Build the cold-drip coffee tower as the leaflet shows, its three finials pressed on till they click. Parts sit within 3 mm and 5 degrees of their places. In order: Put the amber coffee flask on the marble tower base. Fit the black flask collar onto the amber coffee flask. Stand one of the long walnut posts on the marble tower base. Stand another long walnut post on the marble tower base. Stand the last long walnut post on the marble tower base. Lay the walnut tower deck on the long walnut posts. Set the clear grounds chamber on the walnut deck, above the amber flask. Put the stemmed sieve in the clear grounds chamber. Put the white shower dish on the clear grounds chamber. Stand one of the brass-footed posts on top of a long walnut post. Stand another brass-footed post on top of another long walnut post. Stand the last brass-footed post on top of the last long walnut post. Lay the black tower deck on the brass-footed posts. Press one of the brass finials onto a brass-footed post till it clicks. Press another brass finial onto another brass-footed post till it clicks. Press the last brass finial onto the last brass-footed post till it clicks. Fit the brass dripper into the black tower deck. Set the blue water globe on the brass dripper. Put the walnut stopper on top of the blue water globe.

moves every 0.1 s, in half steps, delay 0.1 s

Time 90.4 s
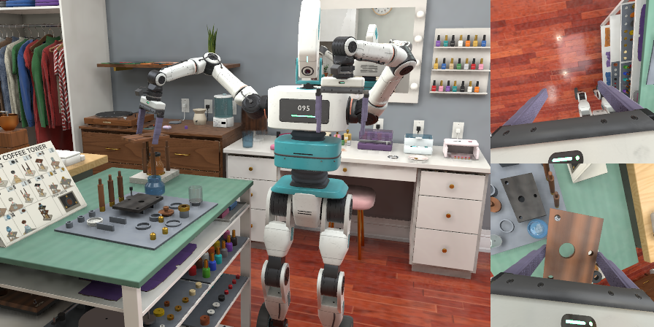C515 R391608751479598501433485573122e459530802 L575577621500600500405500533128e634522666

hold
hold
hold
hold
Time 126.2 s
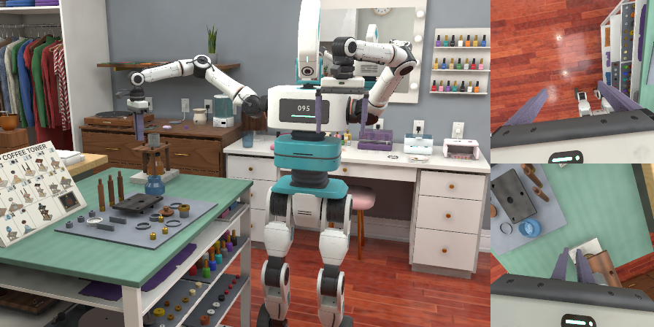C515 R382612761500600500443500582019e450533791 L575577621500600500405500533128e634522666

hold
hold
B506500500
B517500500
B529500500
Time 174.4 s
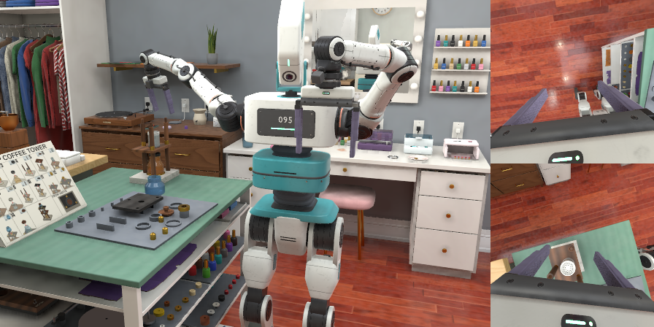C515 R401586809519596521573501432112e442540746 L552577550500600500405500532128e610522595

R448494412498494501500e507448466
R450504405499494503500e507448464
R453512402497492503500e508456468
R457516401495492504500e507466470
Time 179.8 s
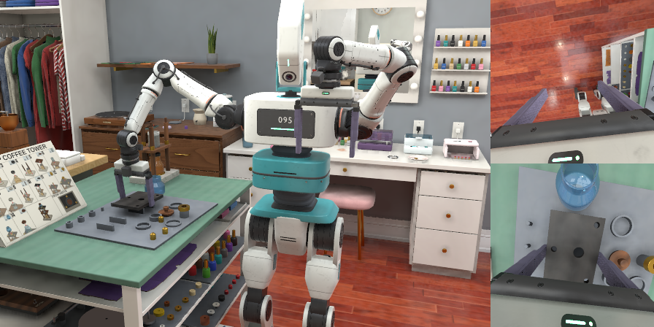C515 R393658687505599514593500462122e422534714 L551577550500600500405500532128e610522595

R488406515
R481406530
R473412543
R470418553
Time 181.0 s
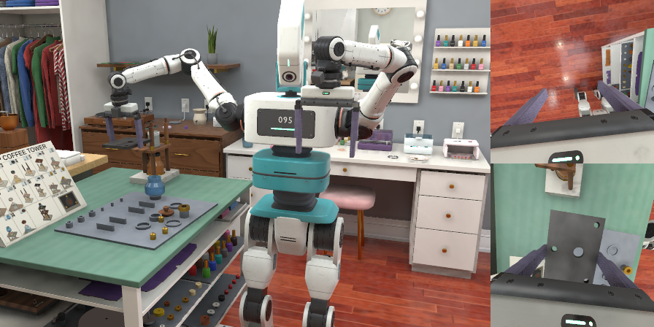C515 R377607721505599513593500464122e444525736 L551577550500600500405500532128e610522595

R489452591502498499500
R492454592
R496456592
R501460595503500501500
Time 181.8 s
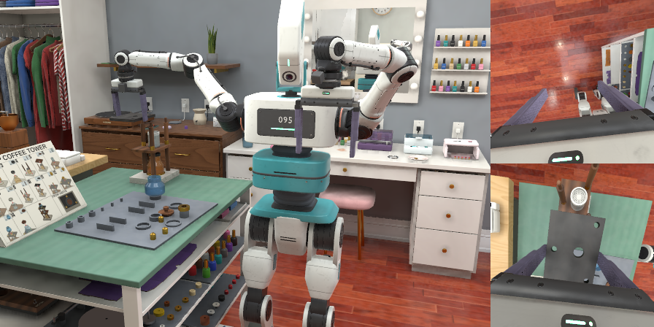C515 R375587762505599513594500466122e446530742 L552577550500600500405500532128e610522595

R523480598
R527486596503498501500
R530500591
R531514584
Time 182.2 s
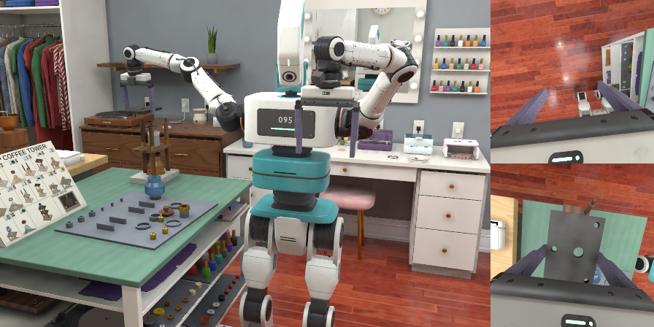C515 R380583781505599513594500466122e443534743 L552577550500600500405500532128e610522595

R524530562
R513538538
R506532517
R501522504
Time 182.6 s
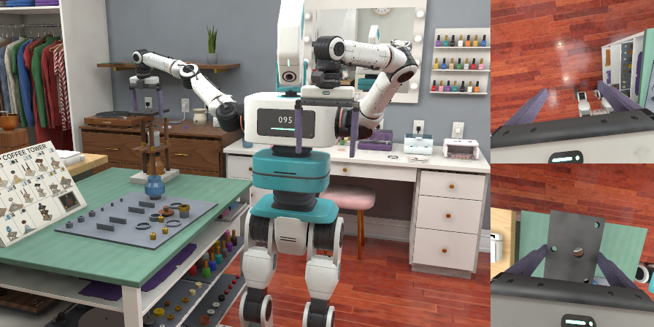C515 R386589798504599514594501467122e443541747 L551577550500600500405500532128e610522595

R500510500
hold
hold
hold
hold
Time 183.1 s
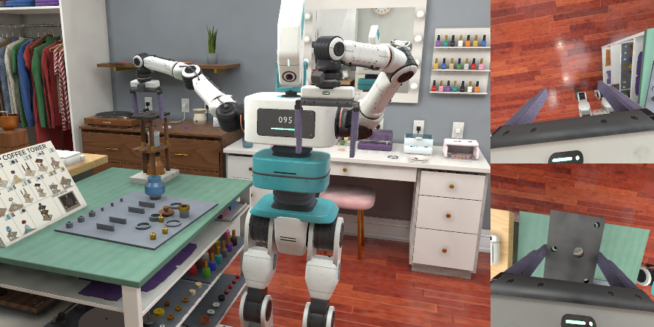C515 R386592799504599514594501467122e444541749 L551577550500600500405500532128e610522595

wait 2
R500506500
R500512500
R502512499
R502512499
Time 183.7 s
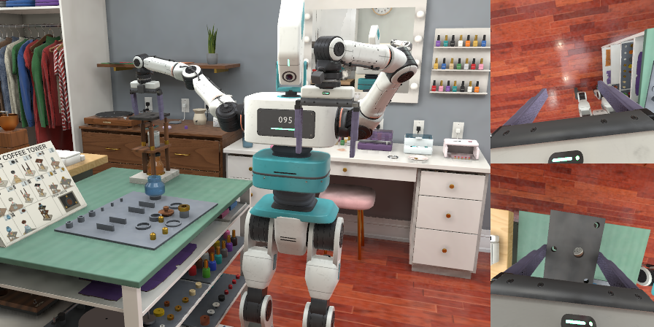C515 R386593799504599514594501467122e445542749 L551577550500600500405500532128e610522595

R501510502
R500512500
R499520498
R500526500e508500504
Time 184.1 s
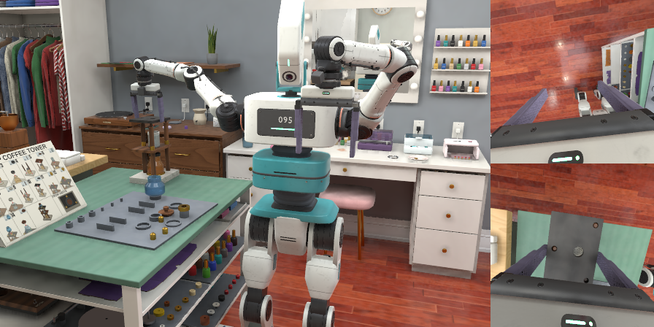C515 R386596799504599514594501467122e446542751 L551577550500600500405500532128e610522595

R500522500
R500512500
hold
hold
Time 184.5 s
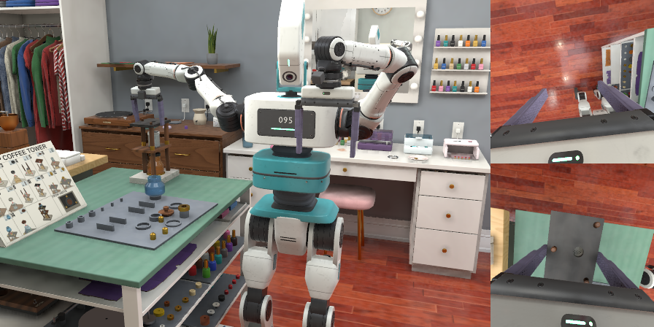C515 R386600799505599515594500467122e447542751 L552577550500600500405500532128e610522595

hold
R497504499
R497500499500500500500
R498496501
R498494501
R500498500
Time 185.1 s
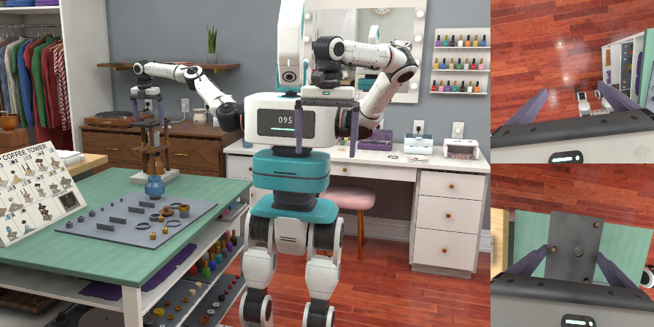C515 R386600799505599514594500467122e447543751 L551577550500600500405500532128e610522595

R499504498501500497500
R500506500
R500502500500500500500
hold
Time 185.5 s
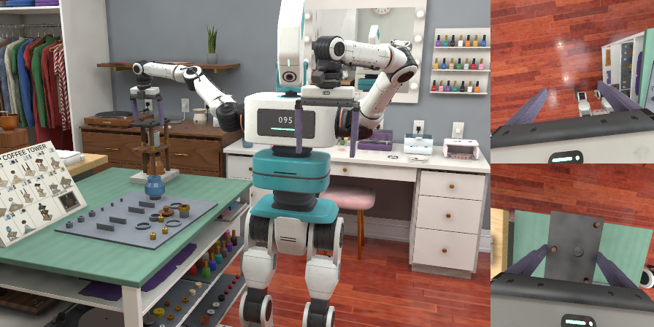C515 R386600799506599515594499467122e446543751 L552577550500600500405500532128e610522595

hold
R500504500500500500510
hold
hold
hold
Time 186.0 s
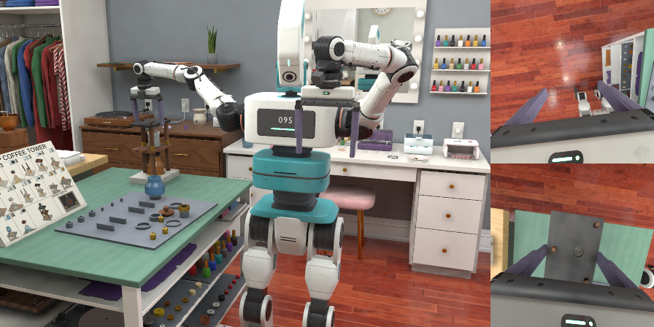C515 R386600799505599515594500467122e447543751 L552577550500600500405500532128e610522595

hold
hold
R500498500
hold
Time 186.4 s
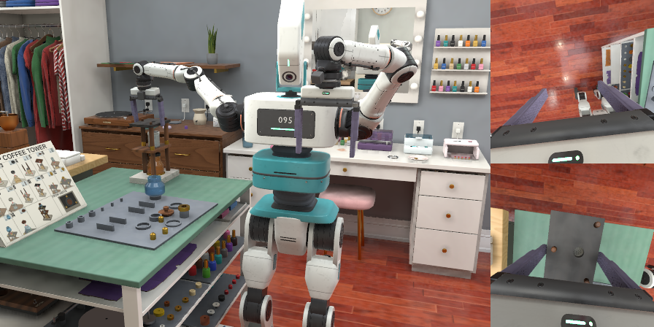C515 R386600799505599515594500467128e447543751 L551577550500600500405500532128e610522595

hold
hold
R500484500
R500466500
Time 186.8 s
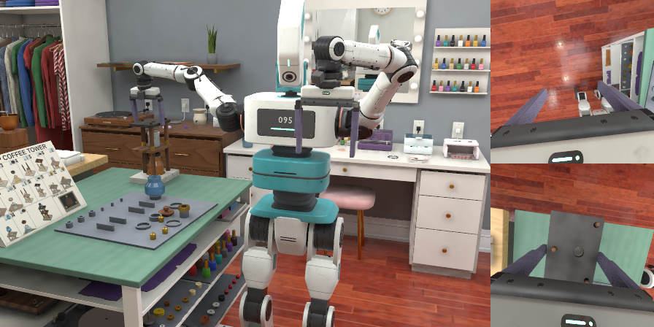C515 R386600799505599515594500467128e446543751 L551577550500600500405500532128e610522595

R499452498
R495446491500498500500
R481458469501492497500
R466476446501486497500
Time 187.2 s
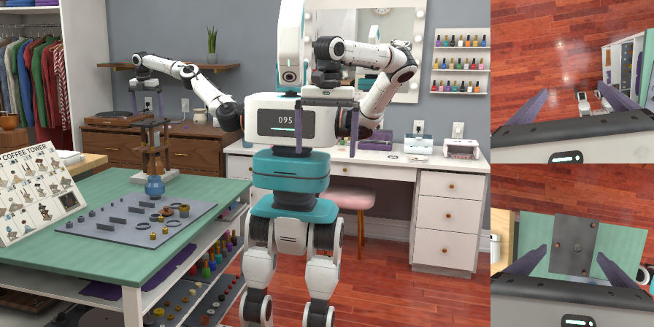C515 R385589797505599515595500468128e443541747 L552577550500600500405500532128e610522595

R457494426502482499500
R453502415503480501500e510468486
R455508408500478500500e504472482
R458512402500476500500
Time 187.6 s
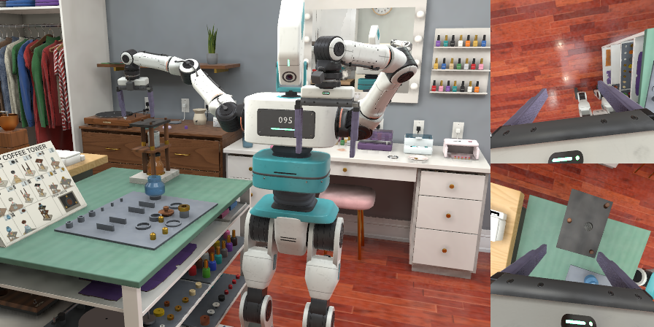C515 R375588780504598517598499482128e443535743 L552577550500600500405500532128e610522595

R461516401500476500500
R468518401500476500500
R472520400501476502500
R476520400501476502500e496484482
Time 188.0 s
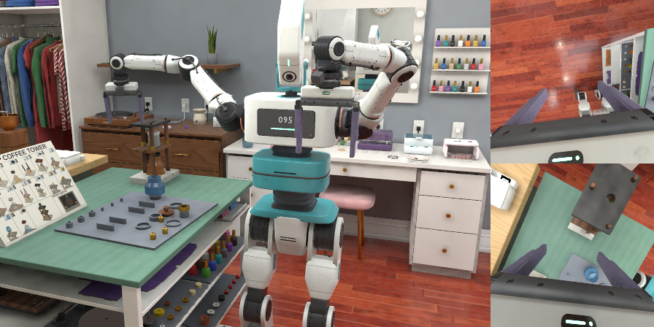C515 R368592758501598519600499501128e442531740 L552577550500600500405500532128e610522595

R482522400500476500500
R486524399500476500500
R490526398500476500500
R494526398500476500500
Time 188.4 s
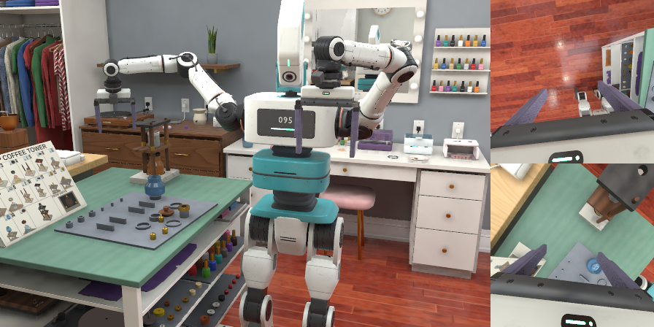C515 R364597735497598520598499520128e441528736 L551577550500600500405500532128e610522595

R499526399500476500500
R503528399500476500500e487496481
R510528399499474503500e488492479
R514530400499474503500
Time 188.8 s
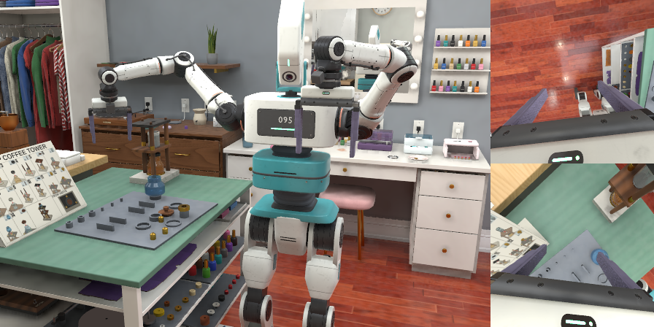C515 R365603712493598521593499538128e437527731 L551577550500600500405500532128e610522595

R520530400500474500500
R524532403500474500500
R529532405500474500500
R533532406500474500500
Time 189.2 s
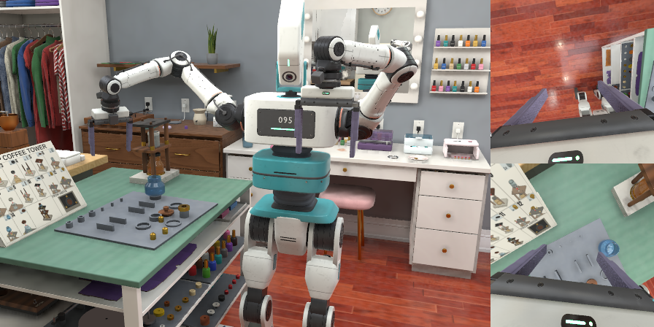C515 R370610690488597520583499556128e434527726 L551577550500600500405500532128e610522595

R537534407501474502500
R543536409501472502500
R546536414500472500500
R551536417500472500500e477506465
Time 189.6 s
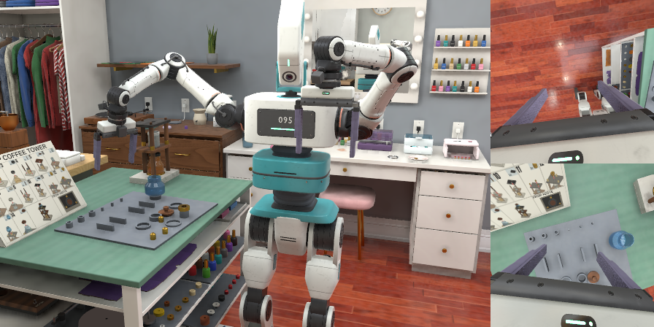C515 R379618670483597518570499572128e429528720 L552577550500600500405500532128e610522595

R555538420499472503500e481504462
R560540422499472503500
R564542427500472500500
R567542430500470500500
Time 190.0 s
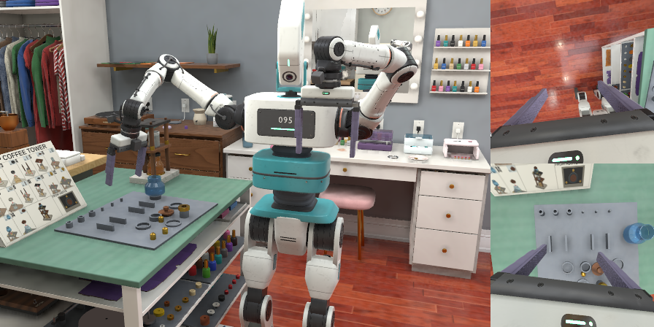C515 R392626652478596514552499585128e424530711 L552577550500600500405500532128e610522595

R571544435498470501500
R575546440498470501500e488502441
R576548444499470503500
R576548450501470502500
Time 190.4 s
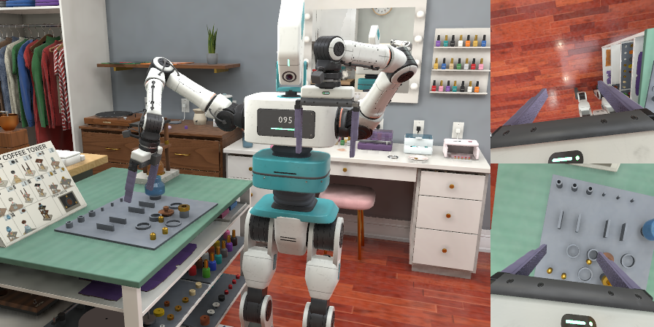C515 R408636639474596509531499595128e419532698 L551577550500600500405500532128e610522595

R576550457500472500500
R572552464498472501500
R559548473498476501500
R545542482497484499500e490530459
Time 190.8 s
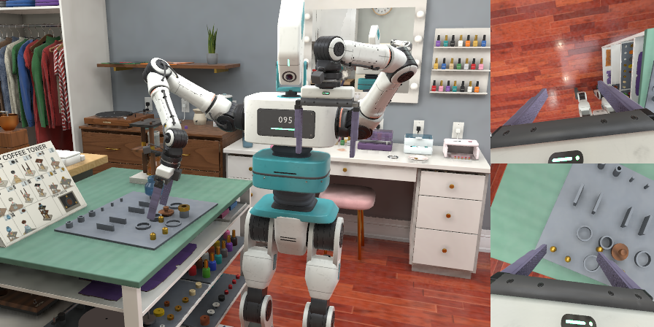C515 R424648630471595504510499599128e420532679 L552577550500600500405500532128e610522595

R525532491497492499500e485532482
R508522497499496498500e492518490
R501510497e498506494
R501502497e500502500
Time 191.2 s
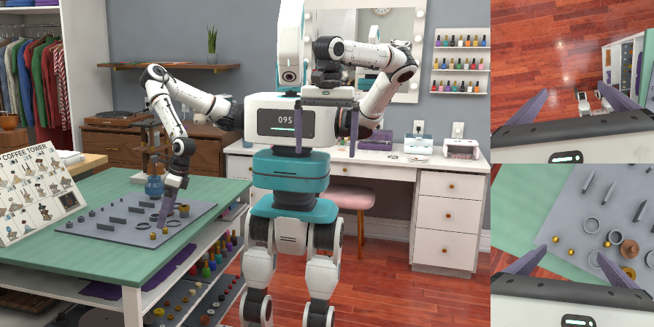C515 R429654628471596502504499600128e419537672 L551577550500600500405500532128e610522595

R500500500
hold
hold
hold
R500500500500500500460
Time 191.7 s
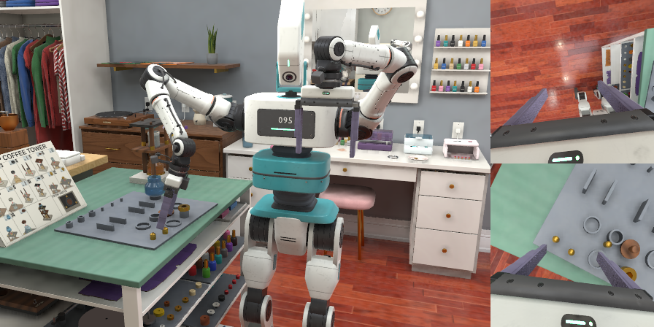C515 R429654628471596502504500600128e418537672 L551577550500600500405500532128e610522595

R500500500500500500460
R500500500500500500460
R500500500500500500460
R500500500500500500460
R500500500500500500460
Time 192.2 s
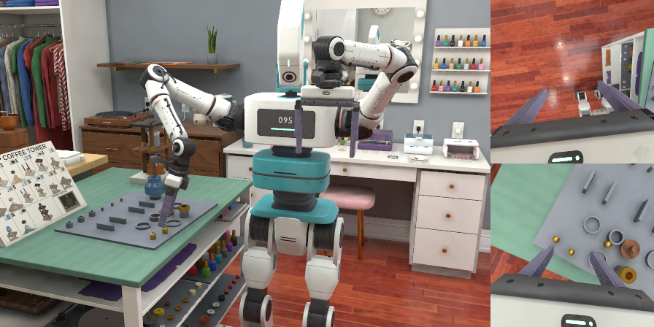C515 R429654628471596502504500600088e418537672 L551577550500600500405500532128e610522595

R500500500500500500460
R500500500500500500475
hold
hold
